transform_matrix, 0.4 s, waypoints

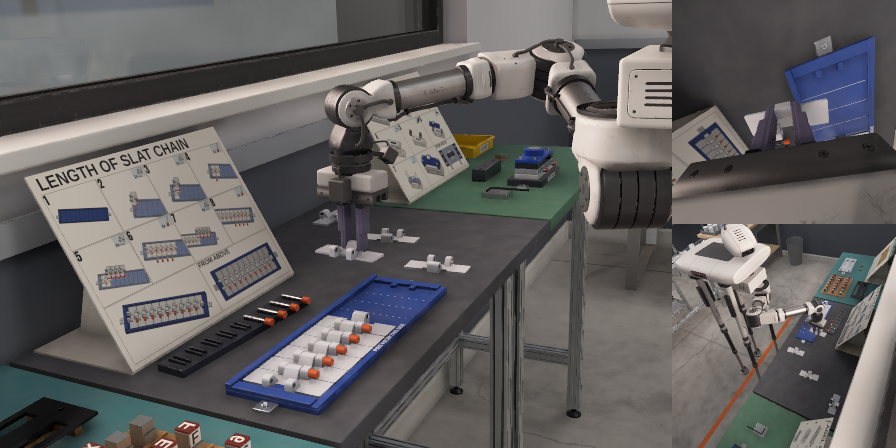R 674 -47 85, 1 0 -100, -99 12 -1, 20. Base. Camera 73 1057 477, 48 -83 -28, -87 -48 -5
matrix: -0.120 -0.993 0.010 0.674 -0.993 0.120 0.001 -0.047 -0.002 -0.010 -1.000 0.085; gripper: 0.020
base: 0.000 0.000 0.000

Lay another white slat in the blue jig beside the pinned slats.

gripper: 0.009
base: -0.026 0.056 -0.001
